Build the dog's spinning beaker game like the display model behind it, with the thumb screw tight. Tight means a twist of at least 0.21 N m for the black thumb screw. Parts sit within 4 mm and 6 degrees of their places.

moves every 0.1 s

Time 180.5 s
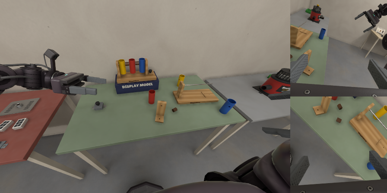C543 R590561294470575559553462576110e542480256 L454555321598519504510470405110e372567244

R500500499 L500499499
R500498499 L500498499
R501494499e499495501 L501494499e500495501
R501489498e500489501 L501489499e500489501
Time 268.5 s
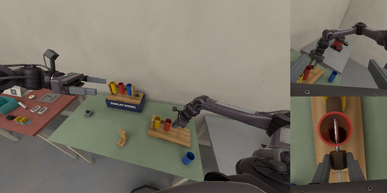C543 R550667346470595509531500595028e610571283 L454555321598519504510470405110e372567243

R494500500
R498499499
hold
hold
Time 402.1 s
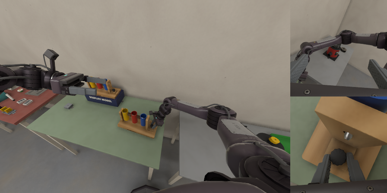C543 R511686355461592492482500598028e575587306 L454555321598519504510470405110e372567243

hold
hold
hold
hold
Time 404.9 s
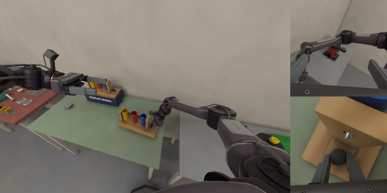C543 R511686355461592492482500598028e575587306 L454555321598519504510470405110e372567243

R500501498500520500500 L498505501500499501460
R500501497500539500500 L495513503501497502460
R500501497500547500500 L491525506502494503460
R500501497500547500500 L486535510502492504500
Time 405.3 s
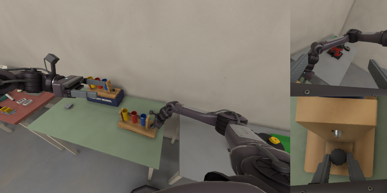C543 R510686355462592511527500596028e584590299 L452561323597521509515472405110e371568241

R499501497500547500500 L482543514502491505500
R499501497500547500500 L481548516502489506460
R499501497500547500500 L482550516502488506460
R499501497500543500510 L485550515501489506460
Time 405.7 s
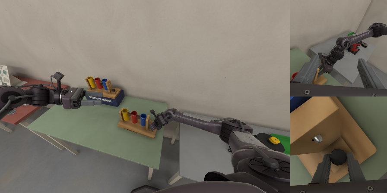C543 R511686355479592533583499555028e587596293 L444581330593528525532476408070e370571235

R499501497500527501508 L486550516501488507460
R500501498500505501500 L488551517501488507460
R500500499499476500500 L491551516500488507460
R502498501500454500500 L493551516500488507474
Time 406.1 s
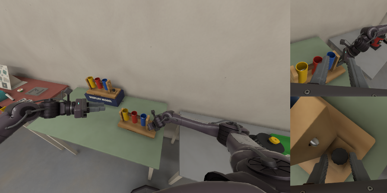C543 R510686354482592534588500548037e586597293 L439604338584537540549481415026e371576232

R502498501500444500500 L495551518500487507500
R502499500500443500500 L497552518500487507500
R501499501500443500500 L497552517499487507500
R500499500499445500500 L499549515499488506500
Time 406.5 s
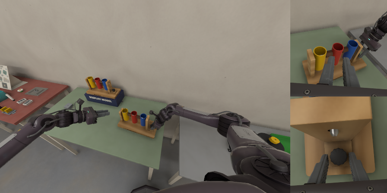C543 R511686355462592509522500598036e583590300 L437627346570546555566486426015e373583233

R499497500499458501500 L500536512499491505500
R499497500500472501500 L501524507499494504500
R501499498500478500500 L502517504500495503500
R500499497500480500500 L503517503500495502500
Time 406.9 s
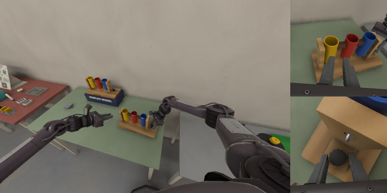C543 R511686355462592488471501596036e573586307 L437640350561550561574490434015e377588234

R499500498500480500500e469488515 L502517505499495502500
R500500499500484499488e473483514 L502524508499494503500
R501498501 L505537512498491505500
R502499498500509500500e508495500 L509546515498489506500
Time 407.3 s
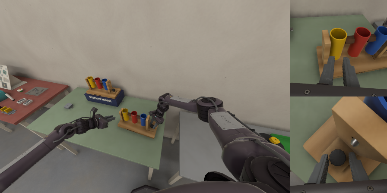C543 R511686356466592480451501587036e565581313 L438650353554553565580492440015e381593238

R502500496500531500500 L513546515498488506500
R502500496501547500500 L515544513497488506500
R501499497501554501500 L516545513497488505500
R501499497500557501500 L514545514497488505500
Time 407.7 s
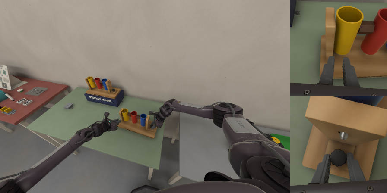C543 R510686355461592504511500599029e582584304 L444673361536561571590497457015e392603245

R500498497499558500494 L510542510497491504500
R500498497499557500500 L506535506498494503500
R499498497500557500500 L502526502
R498498497500550501510 L501516499
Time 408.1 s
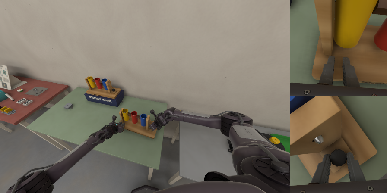C543 R510686354479592533583499556029e586590297 L447689364526565572594500466015e404608251

R498498498500528501508 L500510498
R499498499500501501500 L499505499
R500498499500471500500
R502500500500451500500
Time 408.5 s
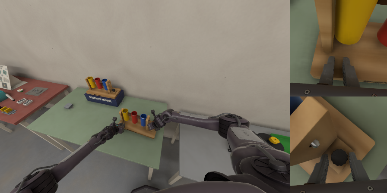C543 R510686354480592534586499551037e586591298 L447691365526564572594500466015e407609252

R501500502499444500500
R500500501499443500500
R499499500500442500500
R499499500500442501500
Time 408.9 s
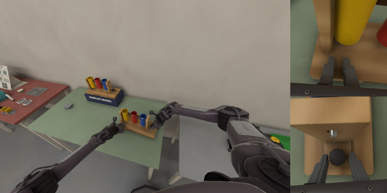C543 R510686355462592507517500599037e582584304 L447691365526564572594500466015e406609252

R498499499499443500500
R498498500500450500488
R499497500500472500500
R500498499500499500500
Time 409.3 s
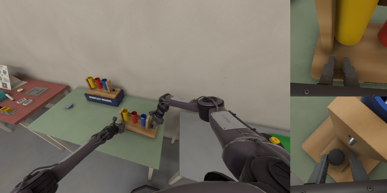C543 R511686355466592480452501588037e565580313 L448691365526564573594500466015e407609252

R501499497500526500500e527502491
R501499496501545500500
R499499499501554501500
R499499499500556501500
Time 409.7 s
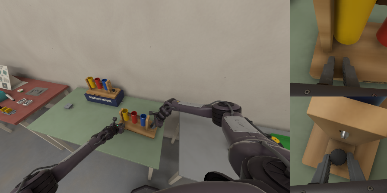C543 R510686355461592502506500600029e580583306 L447691365526564572594500466015e406609252

R498498499500557500494
R498498499500557500500
R497498499500557501500
R497498498500553501510
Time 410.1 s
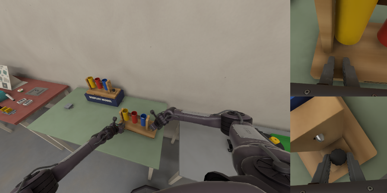C543 R511686355478592532580499560029e586589299 L447691365526564572594500466015e406609252

R497498498500533501508
R498498499500507501500
R499498499500476501500
R501500499500453500500
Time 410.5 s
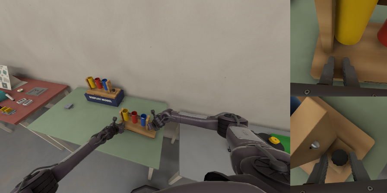C543 R510686354482592535588499548037e585590298 L447691365526564572594500466015e407609252

R502500500500444500500
R501500501499442501500
R500500500499442500500
R499499500500442500500
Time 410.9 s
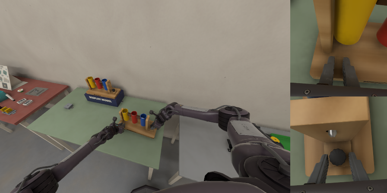C543 R510686355462592508521500598037e582584304 L447691365526564572594500466015e406609252

R498499499500443500500
R498498499500447500500
R499497500500467500500
R500497500500488500500
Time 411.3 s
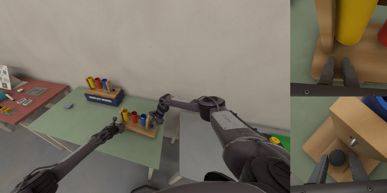C543 R510686355466592481452500588037e565579313 L448691365526564573594500466015e407609252

hold
hold
hold
hold
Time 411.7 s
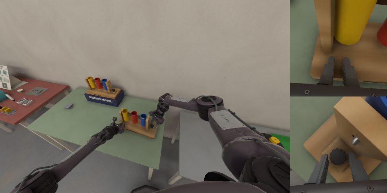C543 R511686356466592480450500587037e564579313 L447691365526564572594500466015e406609252

hold
hold
hold
hold
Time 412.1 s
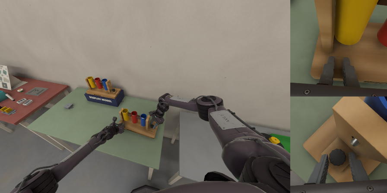C543 R511686355466592480451500587037e564579313 L447691365526564572594500466015e407609252

hold
hold
hold
hold
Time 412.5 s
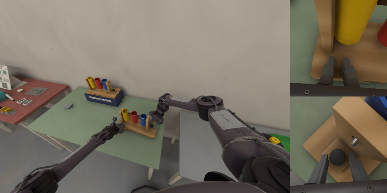C543 R511686355466592480451500587037e564579313 L447691365526564572594500466015e406609252

hold
hold
hold
hold
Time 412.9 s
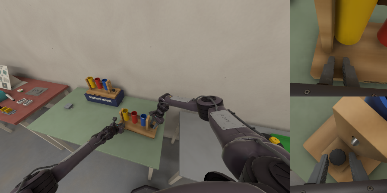C543 R511686355466592480451500587037e564579313 L447691365526564572594500466015e406609252

hold
hold
hold
hold
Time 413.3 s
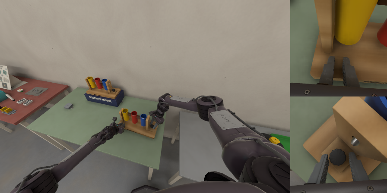C543 R511686356466592480451500587037e564579313 L447691365526564572594500466015e406609252

hold
hold
hold
hold
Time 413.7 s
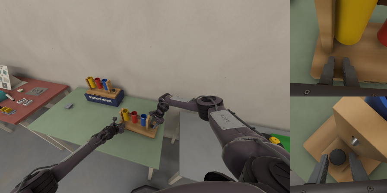C543 R511686356466592480451500587037e564579313 L447691365526564572594500466015e406609252

hold
hold
hold
hold
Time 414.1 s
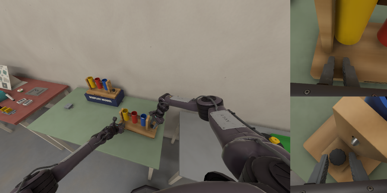C543 R511686356466592480451500587037e564579313 L447691365526564572594500466015e406609252

hold
hold
hold
hold
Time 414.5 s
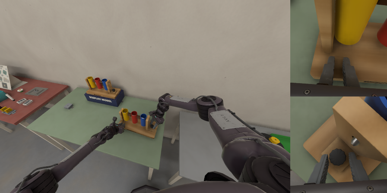C543 R511686356466592480451500587037e564579313 L447691365526564572594500466015e406609252

hold
hold
hold
hold
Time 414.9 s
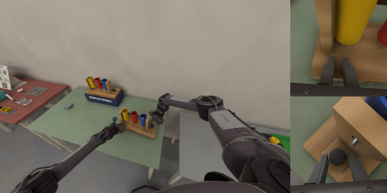C543 R511686356466592480451500587037e564579313 L447691365526564572594500466015e406609252

hold
hold
hold
hold
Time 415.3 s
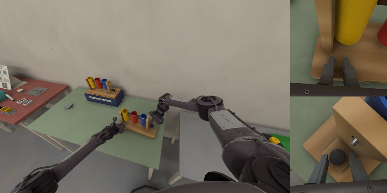C543 R511686356466592480451500587037e564579313 L447691365526564572594500466015e406609252

hold
hold
hold
hold
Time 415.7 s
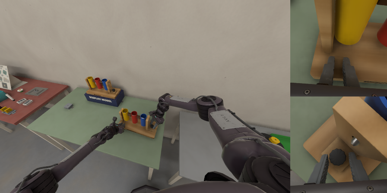C543 R511686356466592480451500587037e564579313 L447691365526564572594500466015e406609252

hold
hold
hold
hold
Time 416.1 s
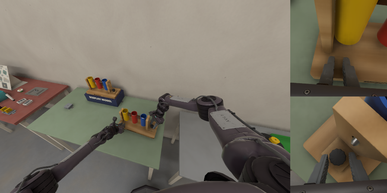C543 R511686356466592480451500587037e564579313 L447691365526564572594500466015e406609252

hold
hold
hold
hold
